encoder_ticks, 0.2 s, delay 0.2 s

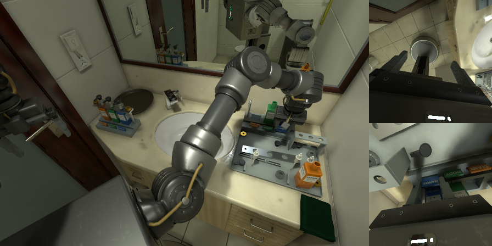R joints 135 56 88 77 57 18 3, 144 -850 66, 12 -18 -98, 83 56 0, 43. L joints 156 -3 -114 97 -49 61 -161, 387 -23 343, 0 0 -100, 0 -100 0, 110. Torso joints 611. Base. Camera -101 -212 690, 62 -33 -71, -54 -84 -9
3581,2688,3045,2929,2702,2252,2079,43,3817,2016,749,3148,1492,2747,215,110,611,0,0,2048

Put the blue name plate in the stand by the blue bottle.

3569,2697,3063,2925,2693,2246,2078,40,3817,2014,749,3146,1492,2748,214,110,611,0,0,2048
